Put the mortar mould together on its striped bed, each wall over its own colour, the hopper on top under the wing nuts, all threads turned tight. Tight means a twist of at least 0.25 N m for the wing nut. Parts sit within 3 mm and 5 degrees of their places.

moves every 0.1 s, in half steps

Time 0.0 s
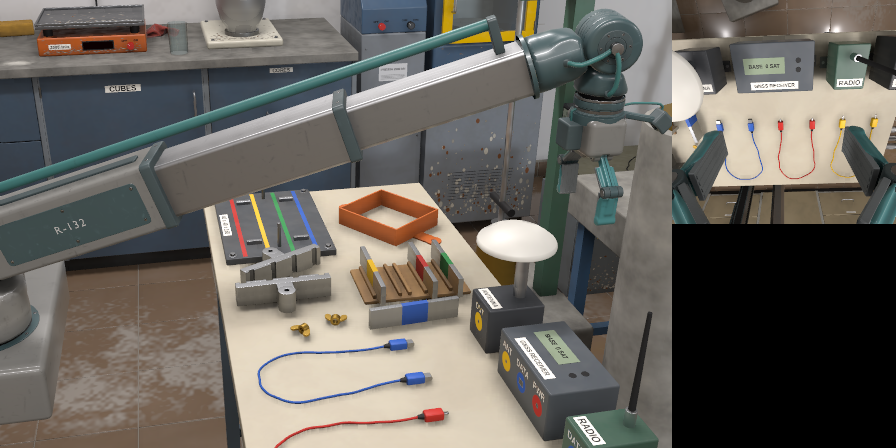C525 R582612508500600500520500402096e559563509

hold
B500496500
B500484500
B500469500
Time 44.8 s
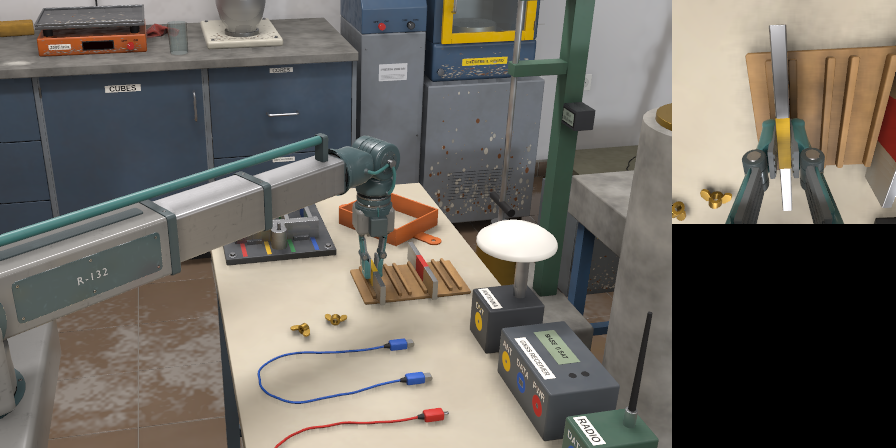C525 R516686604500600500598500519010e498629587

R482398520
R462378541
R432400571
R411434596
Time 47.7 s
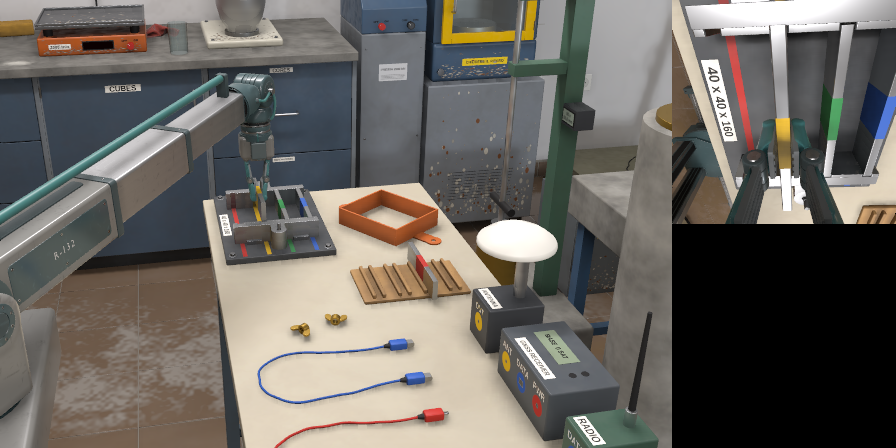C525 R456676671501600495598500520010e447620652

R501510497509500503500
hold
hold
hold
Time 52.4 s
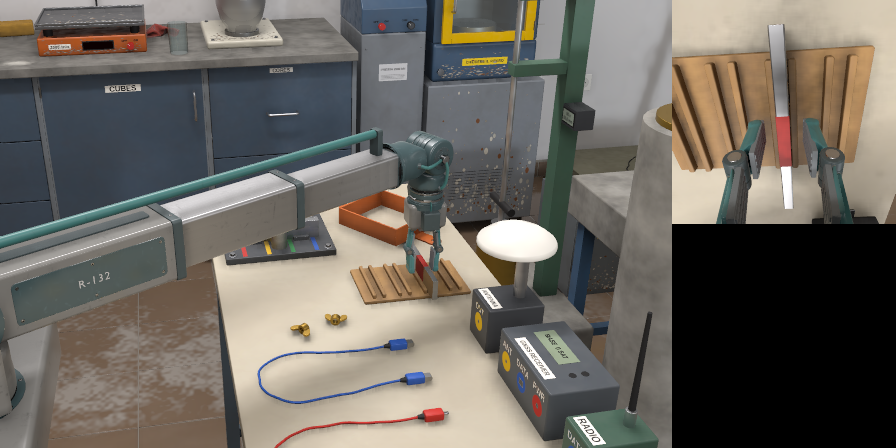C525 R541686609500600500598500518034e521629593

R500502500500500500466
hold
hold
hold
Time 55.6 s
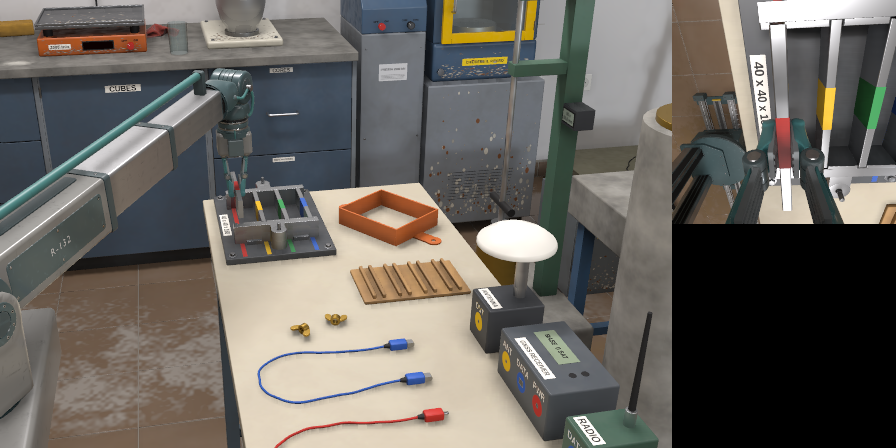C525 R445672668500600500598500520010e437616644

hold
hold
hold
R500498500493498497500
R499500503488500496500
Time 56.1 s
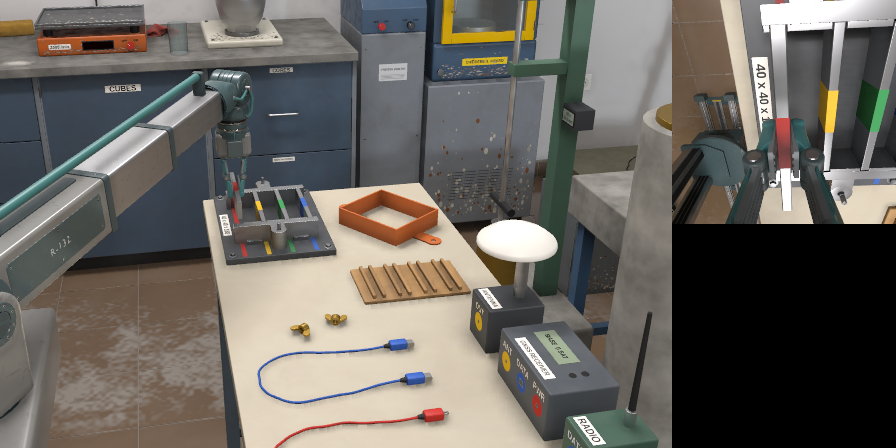C525 R444672668500600500598500520010e436617645

R499506503486500497500
R499510503
R498512501
R498514501500500500500
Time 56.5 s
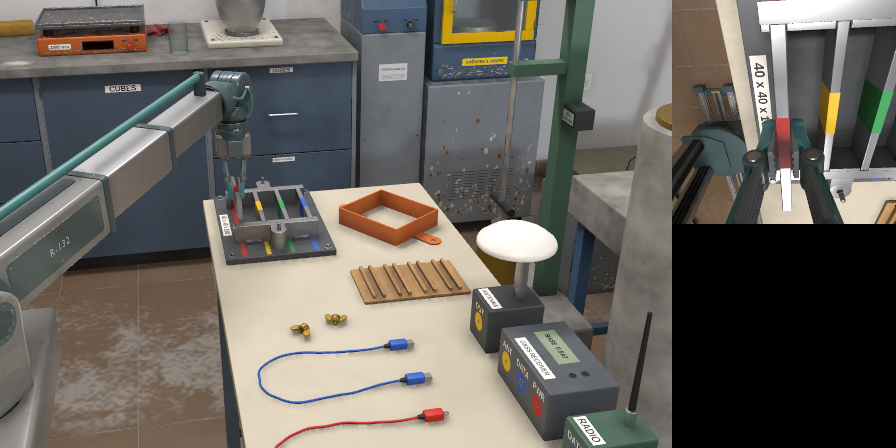C525 R444674669501600494598500520010e436619649

R500516500506500501500
R501516497508500502500
R501510497508500502500
hold
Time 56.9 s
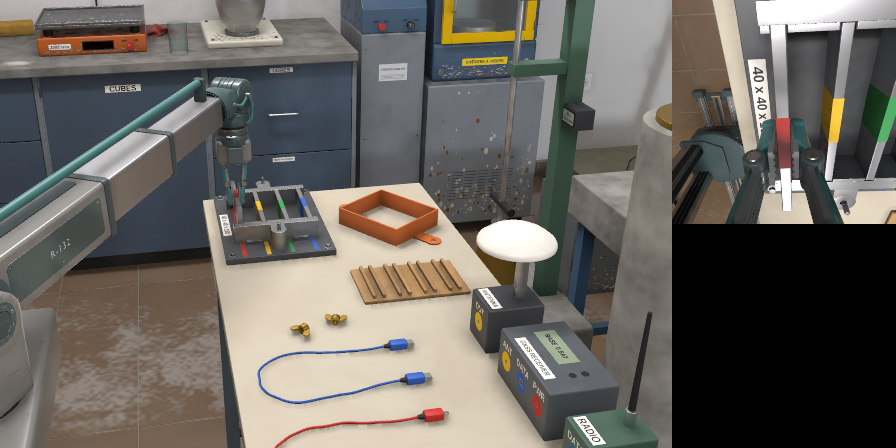C525 R444677669500600497598500520010e436621647

R500498500503500501500
hold
hold
hold
R499514498503500501500
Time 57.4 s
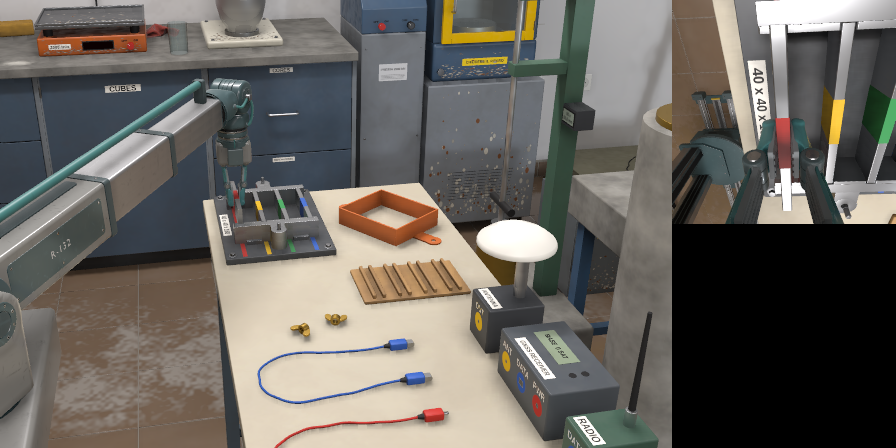C525 R444677669500600498598500520010e436621646

R501530497506500501500
R501542497
R501542497503500501514
R499530498
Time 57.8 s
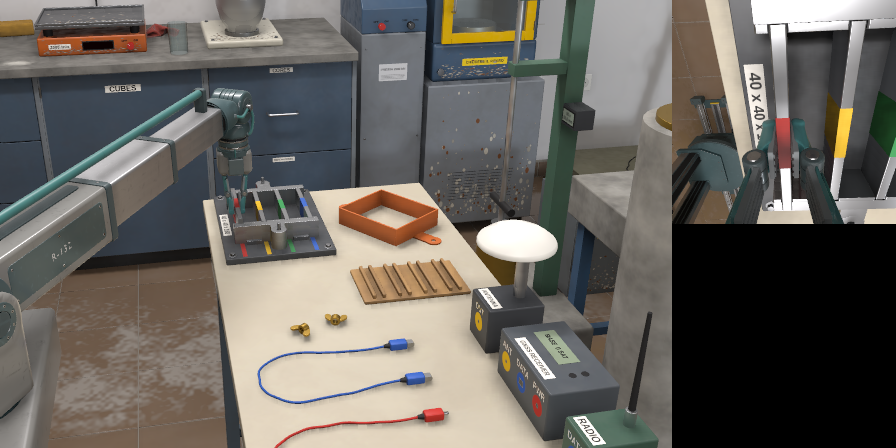C525 R444683668500600500598500520010e436626644

hold
hold
hold
hold
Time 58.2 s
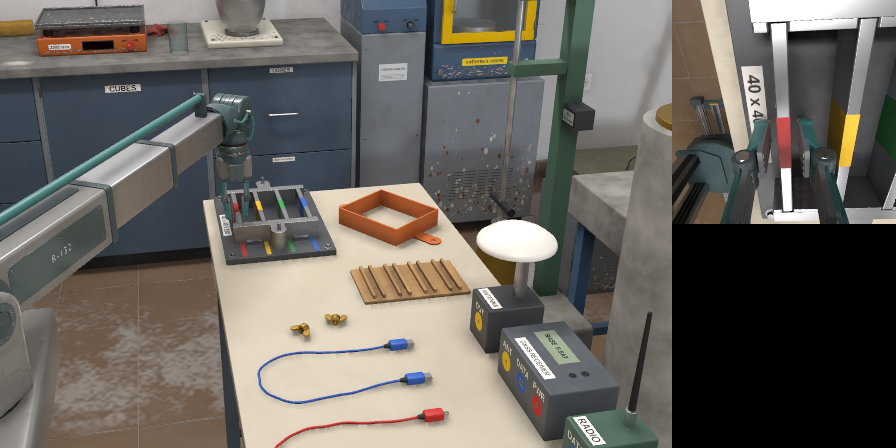C525 R444685668500600500598500520024e436628644

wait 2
R503466501
R512434499500496500508
R547410497500488500500
R588416493500478500500
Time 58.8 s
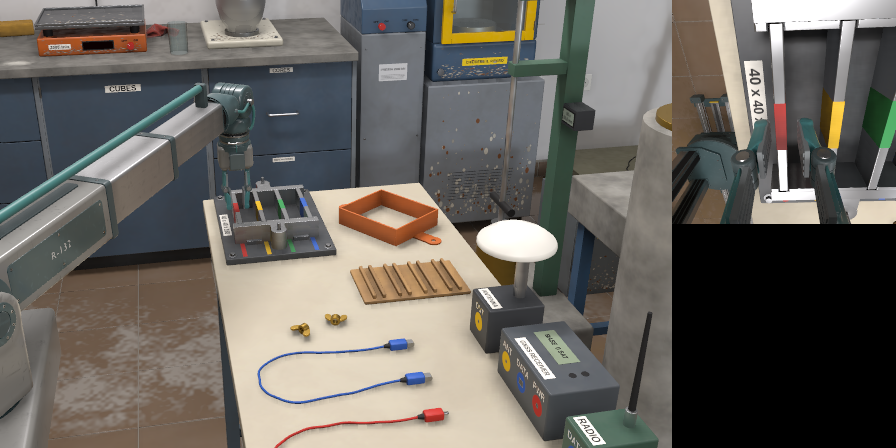C525 R446677668500600500598500522024e438621644

R632446491500468500500
R657478489500462500500
R672502488500458500500
R676512488500458500500
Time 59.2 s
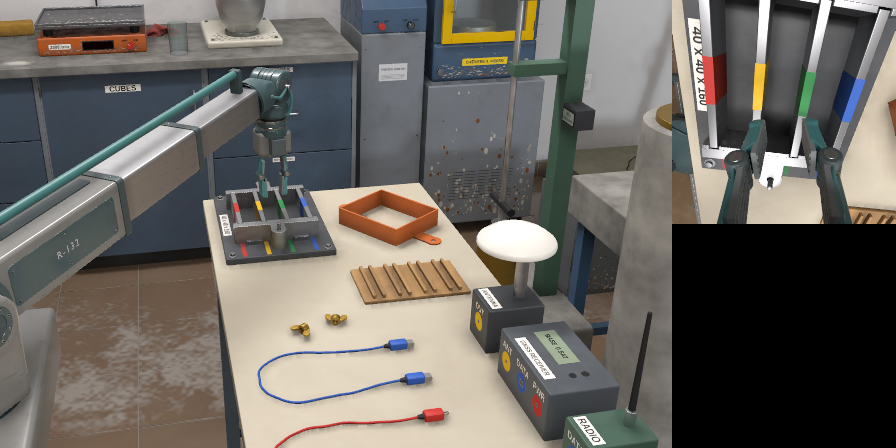C525 R468671666499600500592500540032e458616644

R678516487499458498500
R678518487499458498500
R675518486499456498500
R667520489500458500500
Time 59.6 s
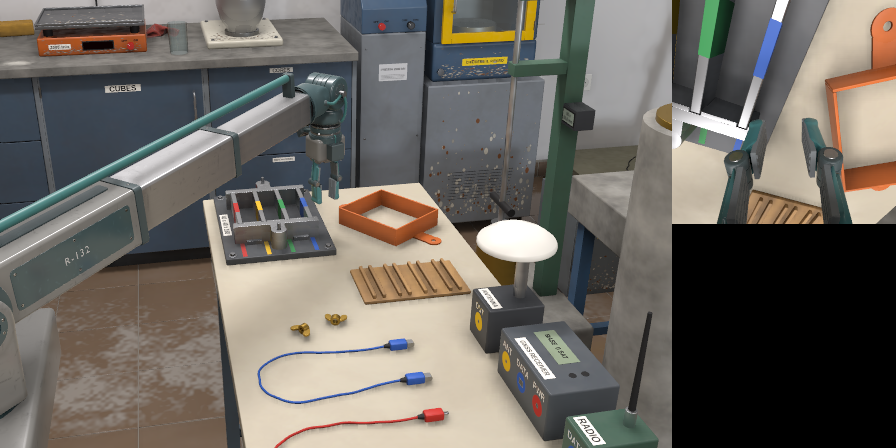C525 R497673664500600500580500560032e484618643

R634528490500466500500
R595536493502476499500
R553530495
R523518499
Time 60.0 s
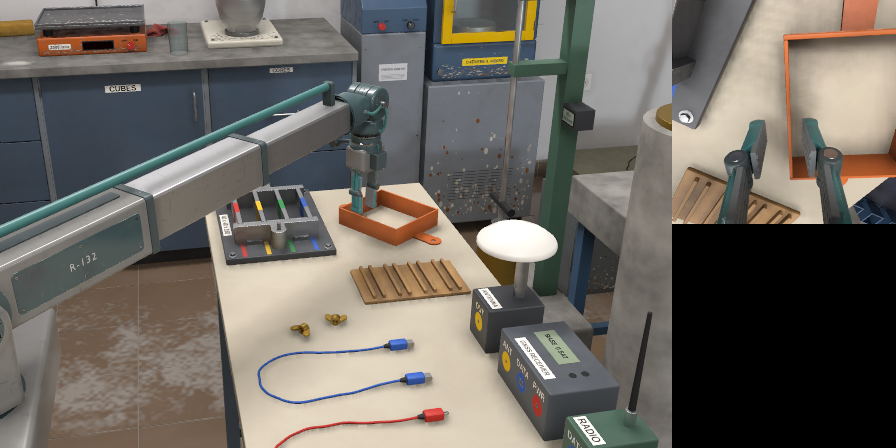C525 R515678662499600500569500572032e500622642

hold
hold
hold
R500526500
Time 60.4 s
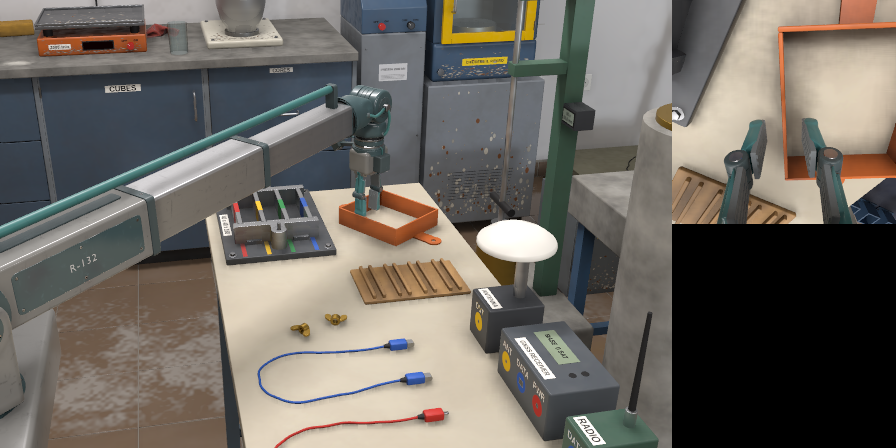C525 R516679662500600501569500573032e501623642

R500552500
R500572500
R500574500
R500550500
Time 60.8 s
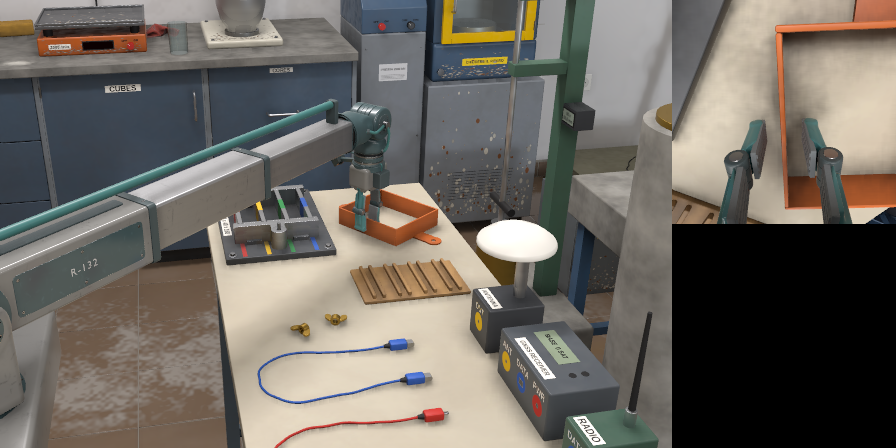C525 R516689662500600500569500573032e501631642

R500528500
hold
R500502500500500500468
hold
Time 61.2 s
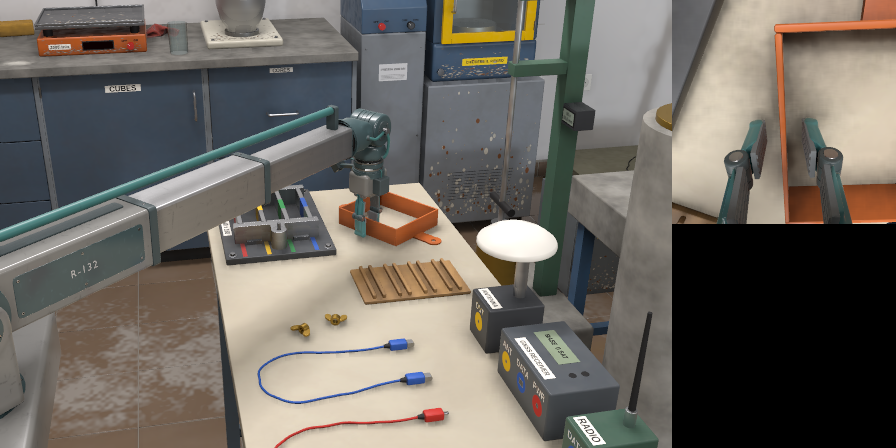C525 R516692662500600500569500573031e501634642

hold
hold
hold
hold
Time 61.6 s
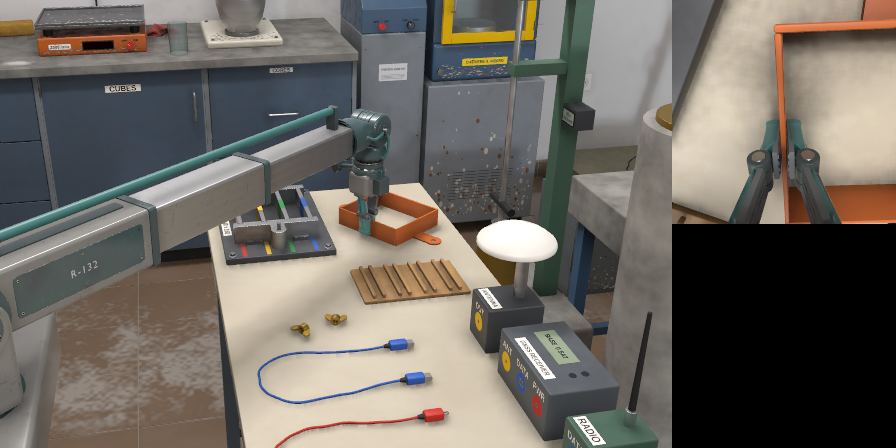C525 R516692662500600500569500573004e501634642

hold
hold
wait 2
R498466501
R489432502500502500500
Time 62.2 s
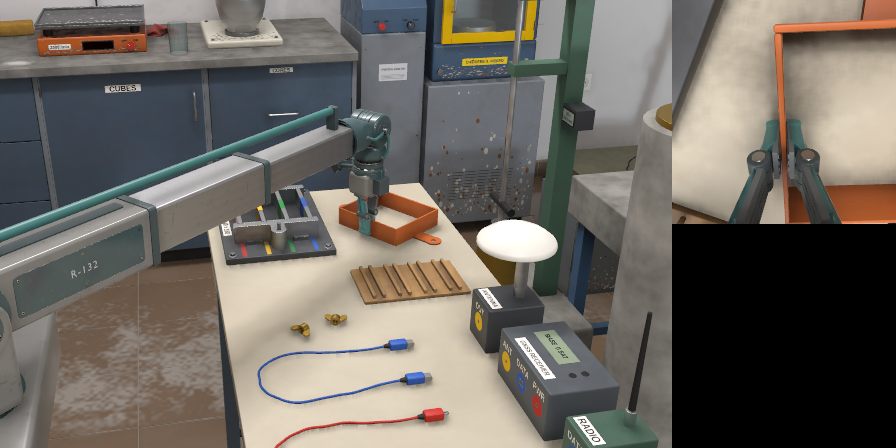C525 R516692662500600500569500573004e501634642

R455402505500510500500
R415392507502520496500
R371408507504530495500
R343434509504538495500
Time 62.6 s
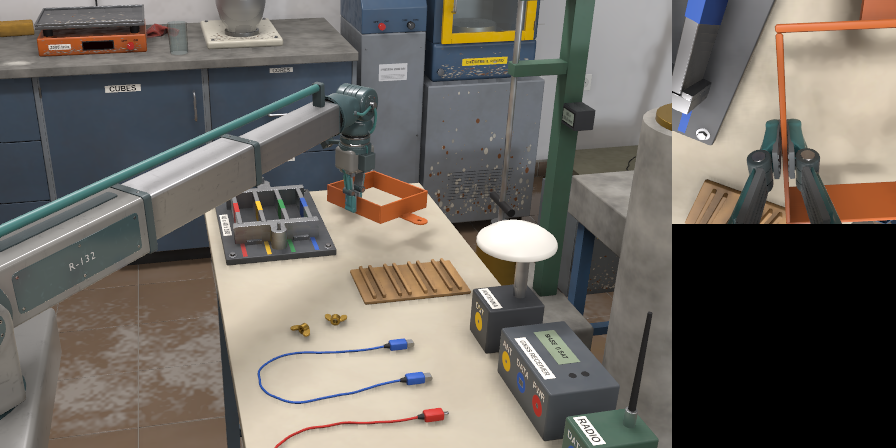C525 R506677664499600499575501566004e492621643

R330458510504540495500
R325470511504542495500
R324474512504542495500
R325472511504542495500
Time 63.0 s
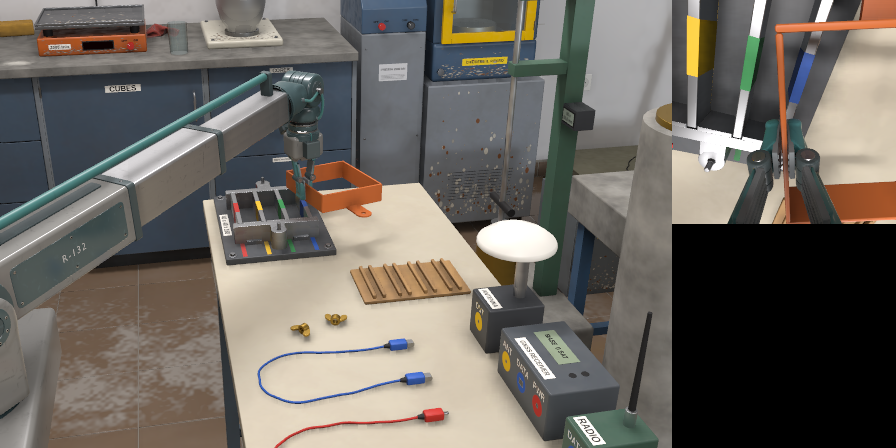C525 R478672666501600500588500547004e466616644

R325472511504540495500
R334474510504538495500
R365492508502532496500
R404508505502522496500
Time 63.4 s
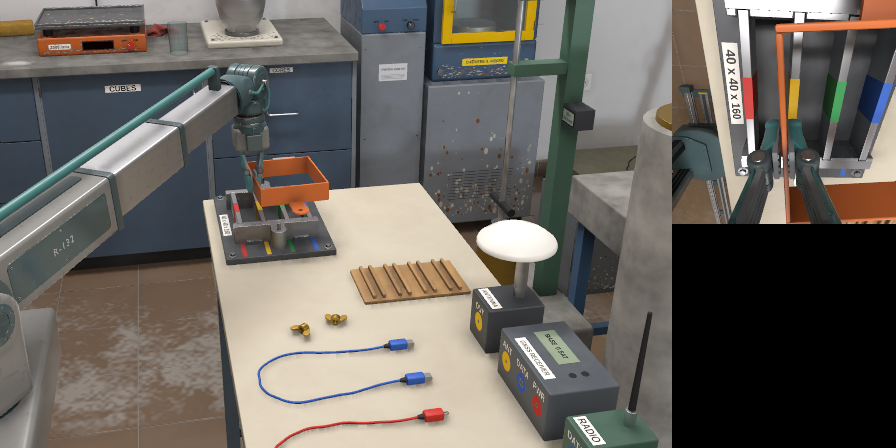C525 R451669668502600500597498526004e441614644

R448514502502512496500
R477510501
R493500500502502496500
hold
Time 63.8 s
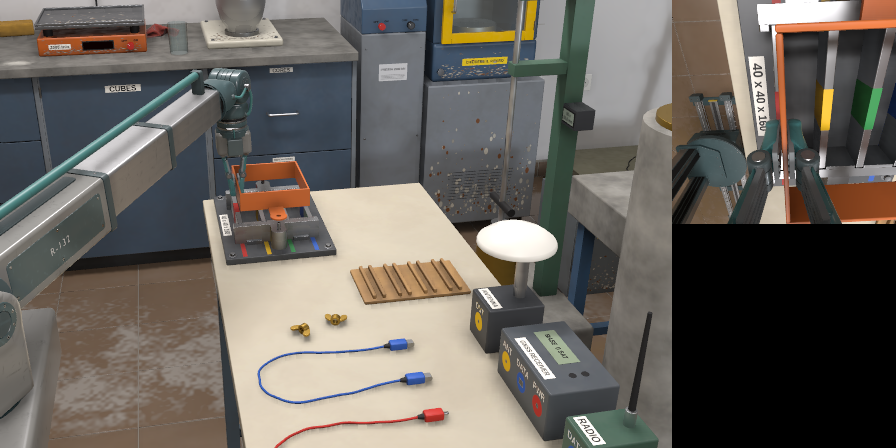C525 R445671668502600501598498521004e436616644

hold
R502494499501500494500
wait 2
R500494500501500494500
hold
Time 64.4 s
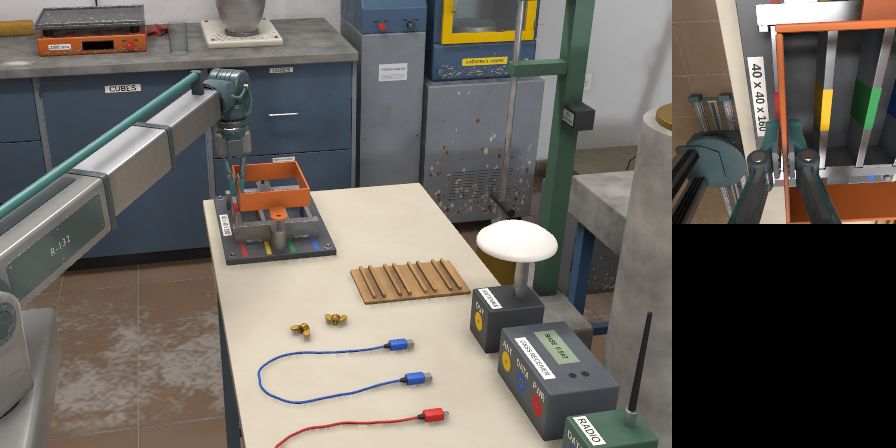C525 R445671668503600501598497521004e435616644

hold
R500508500
R500522500
R499530498
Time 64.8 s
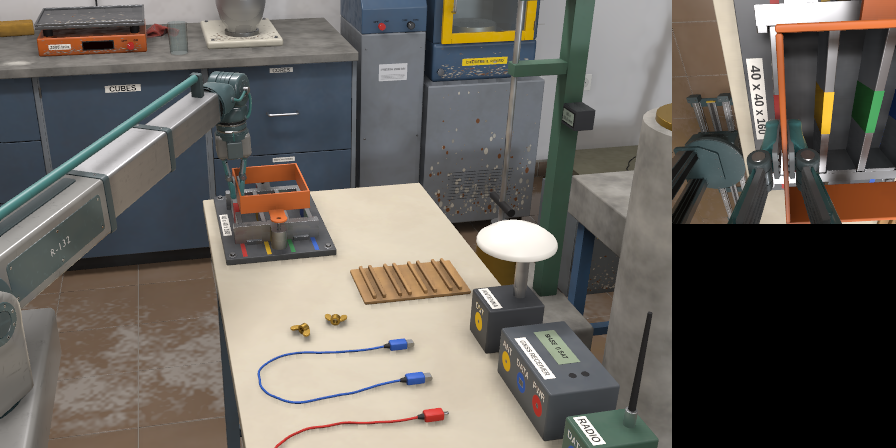C525 R445674669503600501598497521004e435618644

R497526499
R499516498
R502508499
R502502499
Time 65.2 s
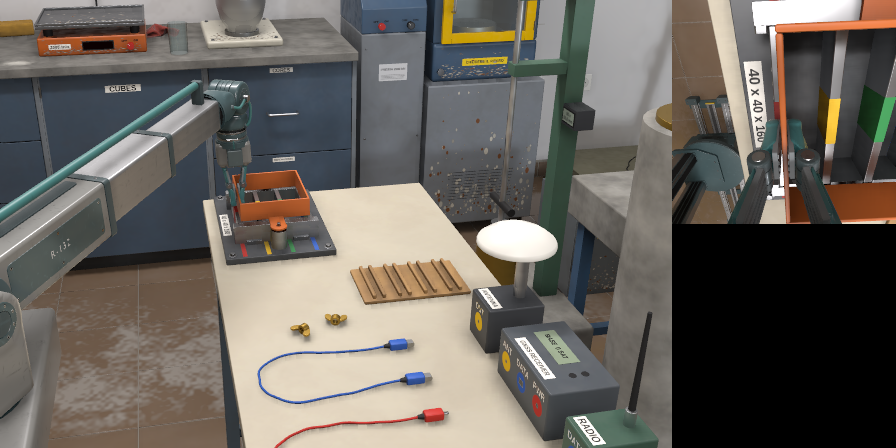C525 R445677668503600501598497521004e435621644

R502502499
R500500500
hold
R499496498501500494500
hold
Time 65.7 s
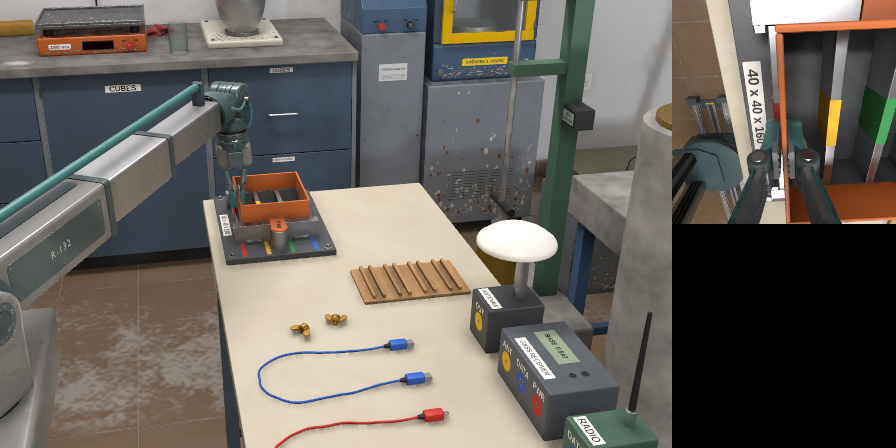C525 R445678668503600501598497521004e435622644

hold
R499500498500500500514
hold
R500500500
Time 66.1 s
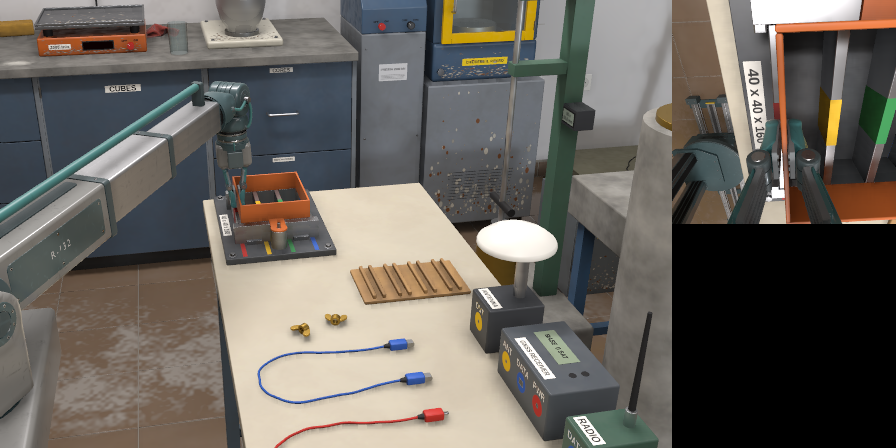C525 R445678668502600501598497521008e435622644

hold
hold
hold
hold
hold
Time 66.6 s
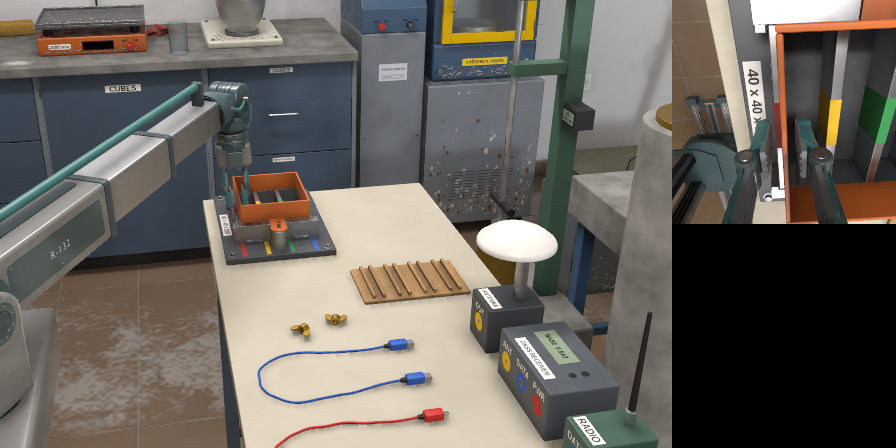C525 R445678668503600501598497520020e435622644

R500470500
R501440494
R510410472502506499500
R521404439505514497538
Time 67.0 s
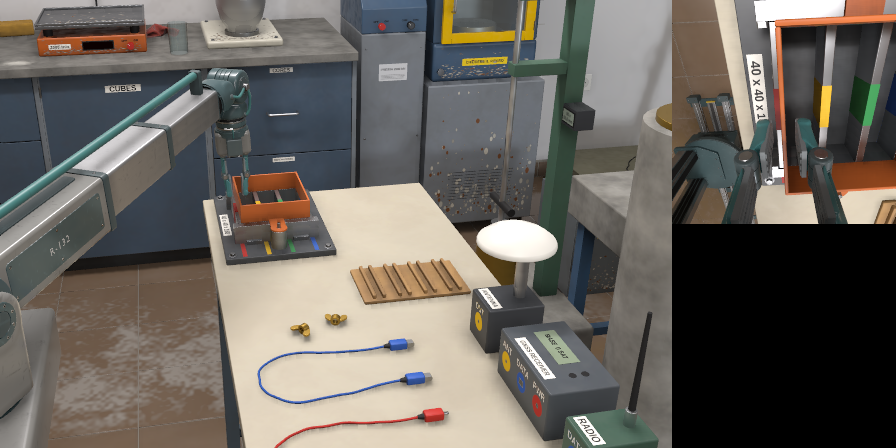C525 R446669667504600501598496519020e435616643

R537434402508524497500
R546472373509530496500
R554508356511536495500
R555524350511536495500
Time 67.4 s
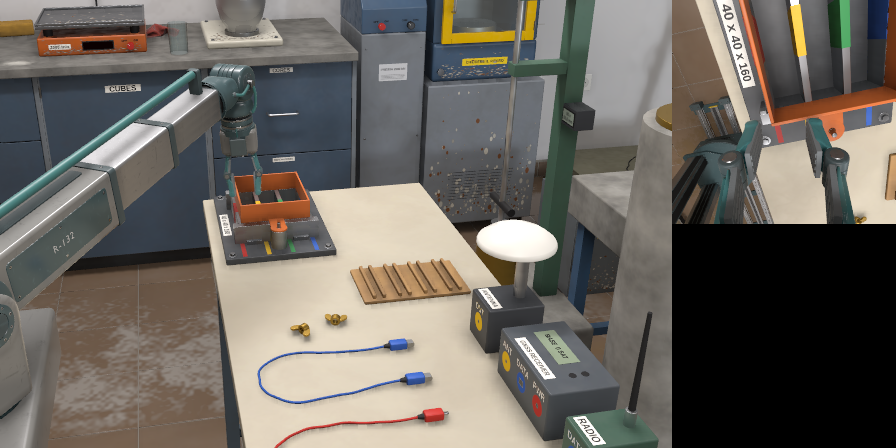C525 R453664647507600506600493502046e439610624

R555530348512538496500
R556530349512536496500
R555530350512536496500
R555530350512536496500
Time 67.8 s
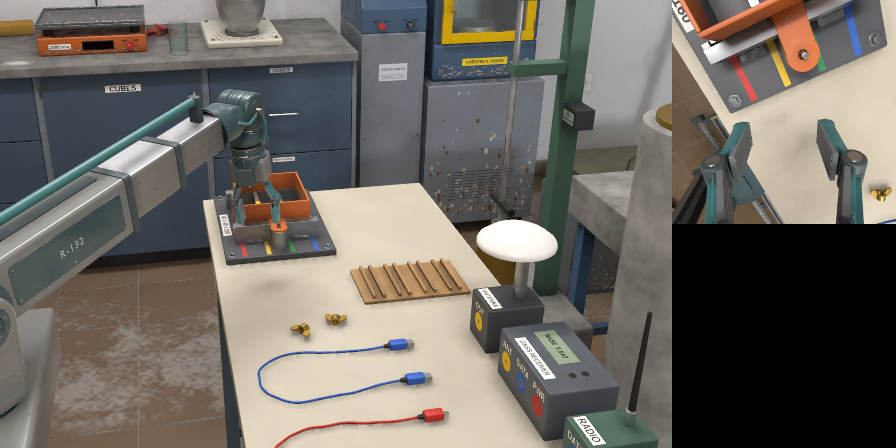C525 R461669623510599511598492482058e443615598

R554528349513536498500
R555530348513536498500
R555530348513536498500
R555530348513536498500
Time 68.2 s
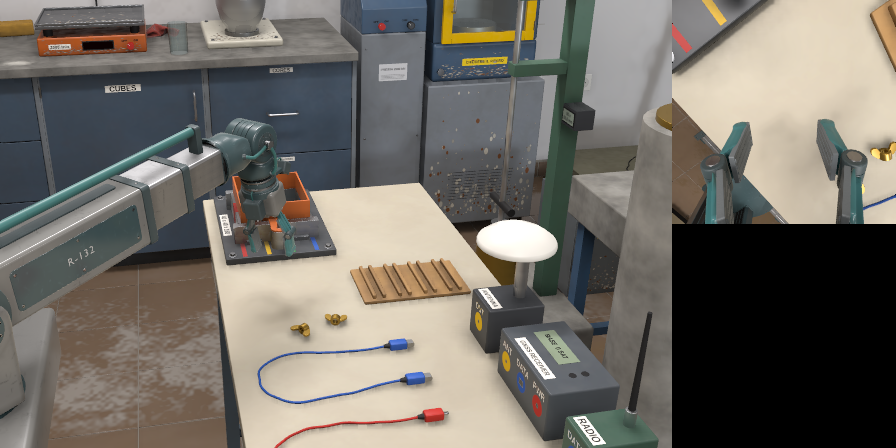C525 R470674598514598517592493462058e447619572

R554530349514536500500
R555528350514536500500
R553528352514536500500
R552530360514534500500
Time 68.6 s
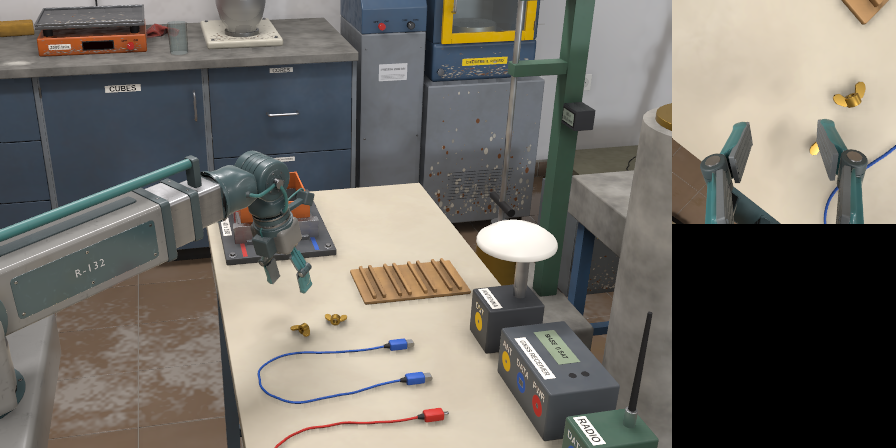C525 R478678574517596522583498444058e450624547

R540536390512526499500
R527540423507518500500
R514532461
R506520484
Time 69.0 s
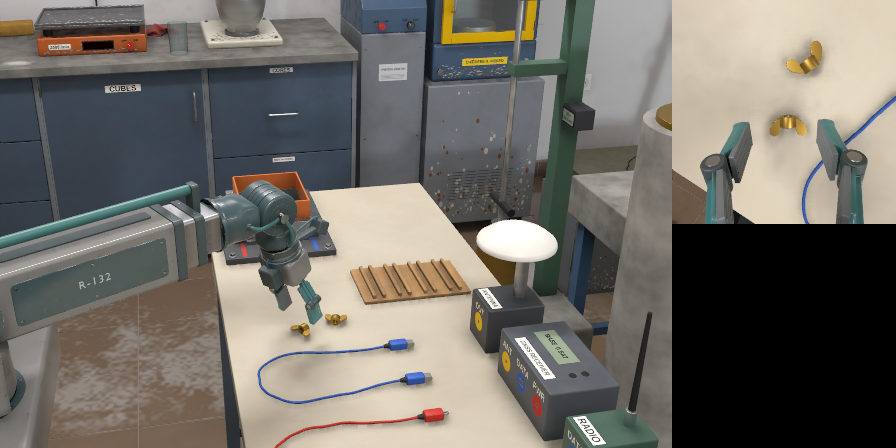C525 R483684562519595524577501436058e452630533

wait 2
R500500500
hold
R500508500
R502522499500502500500
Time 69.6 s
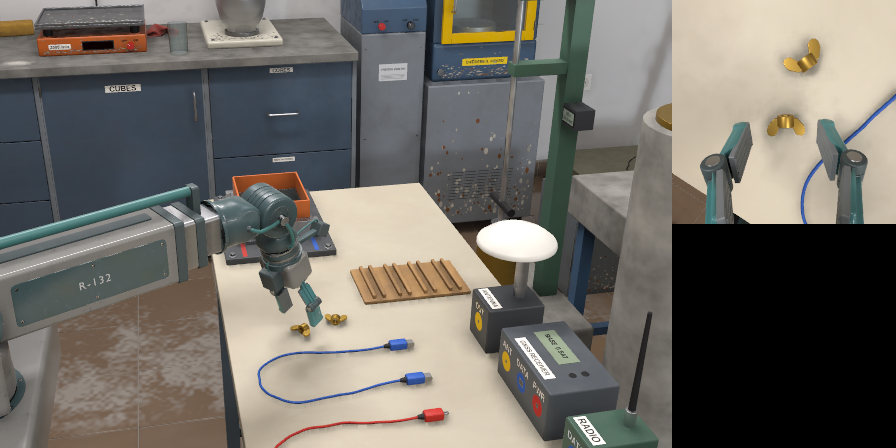C525 R483684562520595524577500436058e452630532

R502536499
R502542499
R502536499
hold
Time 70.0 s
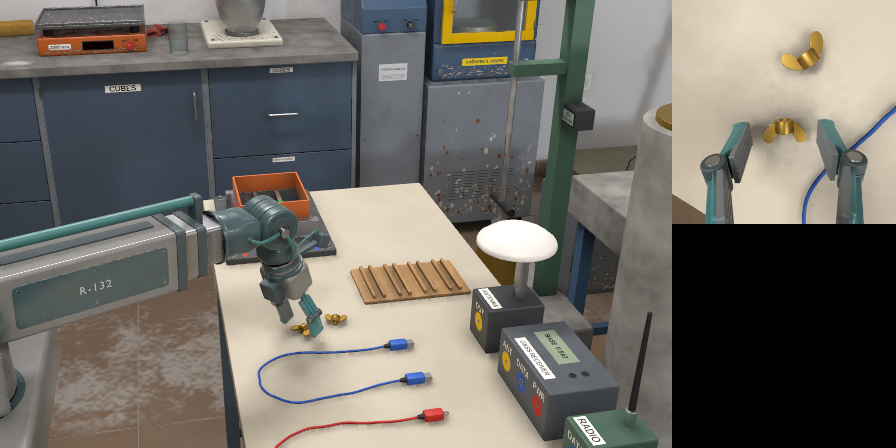C525 R483690561520595524576500435058e452635532

R500510500
hold
R500502500500500500460
R500500500500500500460
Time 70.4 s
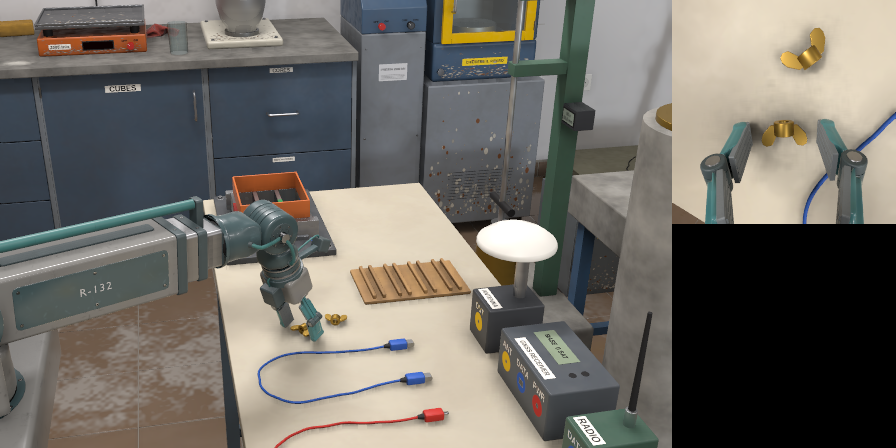C525 R483692561520595524576500435058e452636532

R500500500500500500460
R500500500500500500460
R500500500500500500460
hold
